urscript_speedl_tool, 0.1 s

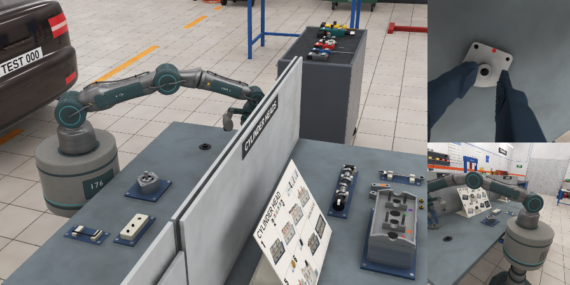R 79 1029 1896, -26 96 -7, -94 -26 -23, 33. Base. Camera 1076, -2 46 89, 100 4 0

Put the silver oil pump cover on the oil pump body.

speedl(in_tool([-0.005, -0.025, 0.030, 0.00, 0.00, 0.00]), a=5)
rq_move(161)
set_base([0.000, 0.000, 0.00])
